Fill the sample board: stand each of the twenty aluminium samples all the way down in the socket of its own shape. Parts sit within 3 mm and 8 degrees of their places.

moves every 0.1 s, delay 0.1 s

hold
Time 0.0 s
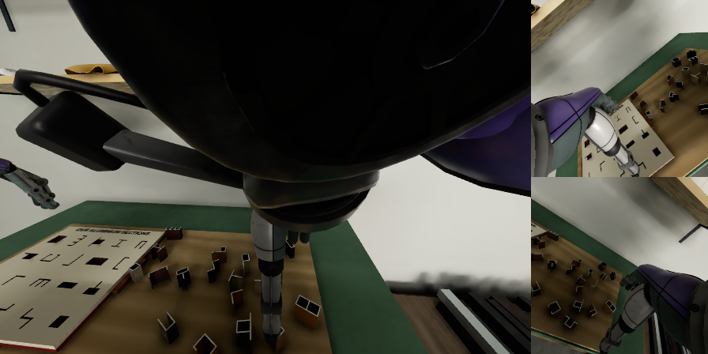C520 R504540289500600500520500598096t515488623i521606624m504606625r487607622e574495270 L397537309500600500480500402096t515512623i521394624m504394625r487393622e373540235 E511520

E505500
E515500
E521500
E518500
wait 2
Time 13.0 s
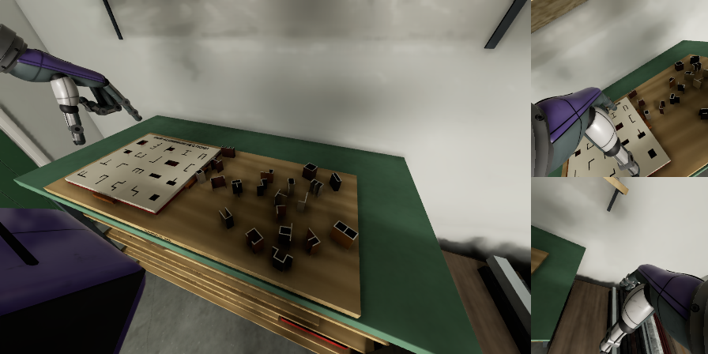C540 R605505249500600500567500574096t515488623i521606624m504606625r487607622e612509183 L419539339515599494458501409072t515512623i515395624m506456575r490459566e380542270 E527540

L502523508496499491500e505520503
L505524509496500490500e506521503
L509526510496501489500e508523504
L513527511496502489500e510524507
L518527512496503489500e512524510
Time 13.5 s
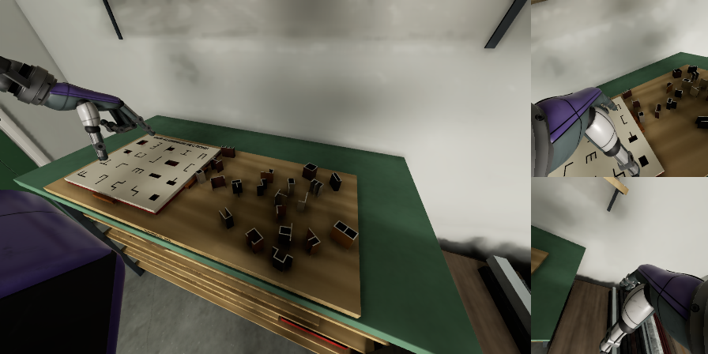C540 R605505249500600500567500574096t515488623i521606624m504606625r487607622e612509183 L422551343532594487458501409072t515512623i515395624m506456575r490459566e383553272 E527540

L524527513496504489500e514524512
L530526514496505489500e517524514
L537525514496506489500e520524517
L544524515496507489500e522522520
L549521514496509489500e525520522
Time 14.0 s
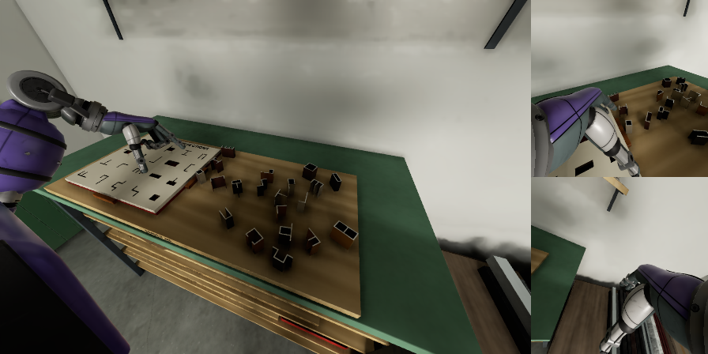C540 R605505249500600500567500574096t515488623i521606624m504606625r487607622e612509183 L438564349548585476451503413072t515512623i515395624m506456575r490459566e392565280 E527540

L555517513497510490500e528517525
L560512511498511491500e530514527
L565508509500512492500e530510527
L570504506501513492500e532506528
L571500503502514493500e532501528
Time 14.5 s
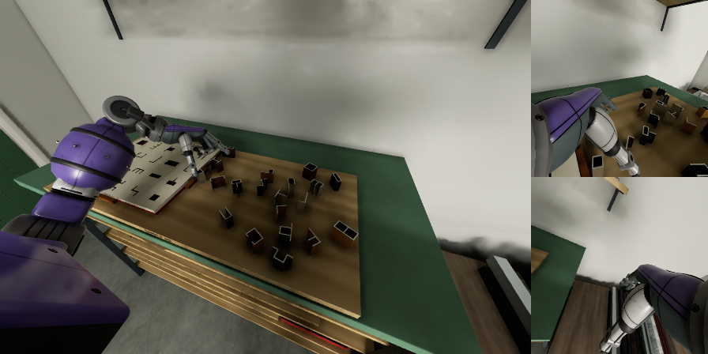C540 R605505249500600500567500574096t515488623i521606624m504606625r487607622e612509183 L468571355554575462435509424072t515512623i515395624m506456575r490459566e408571294 E527540

L574497499503515494500e534497529
L571494496504514496500e533493528
L570492492504514497500e533490527
L568491489505514498500e534485527
L565490488506514499500e533481525
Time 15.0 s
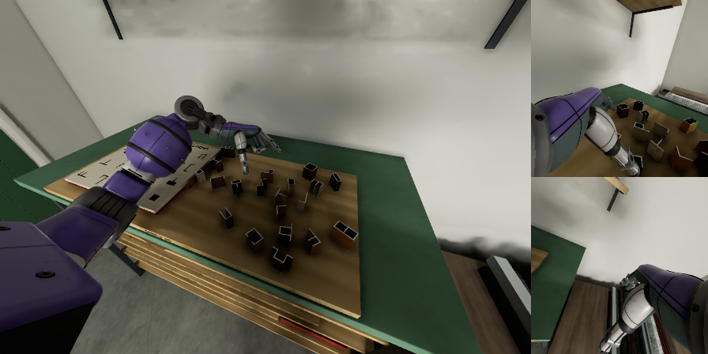C540 R605505249500600500567500574096t515488623i521606624m504606625r487607622e612509183 L505568353548573452418517445072t515512623i515395624m506456575r490459566e425566309 E527540

L559490487507513501500e531478522
L555491485508512503500e530475521
L550492485509511504500e529473518
L544493486510510504500e526471515
L539494488511509505500e524471512
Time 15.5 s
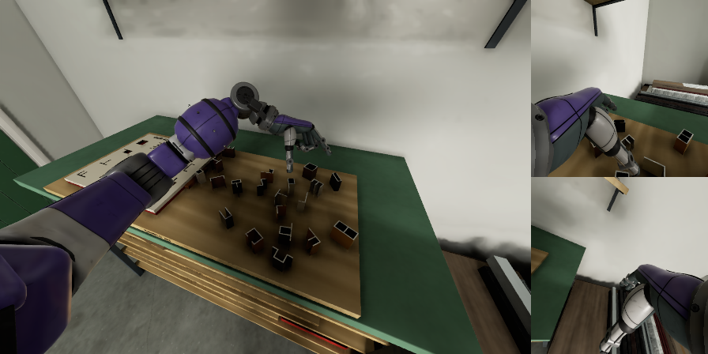C540 R605505249500600500567500574096t515488623i521606624m504606625r487607622e612509183 L533564346534582453407519467072t515512623i515395624m506456575r490459566e441553319 E527540

L533496490511507506500e522469511
L528497493511506506500e520468509
L523496496511505506500e518467507
R500500500 L519496499512504507500e518467505
L515497501512503507500e516469503
